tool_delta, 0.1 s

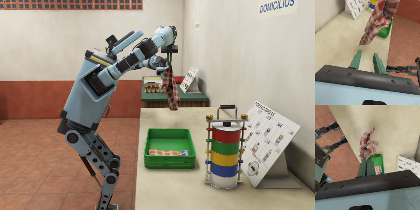R 78 154 1657, -1 99 -14, 100 0 -5, 2. L 66 286 1830, 19 57 -80, -97 0 -23, 34. Base. Camera 580, 0 25 97, 100 0 0

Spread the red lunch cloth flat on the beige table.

R500500500500500500499 L496501500502503500500 B500500500
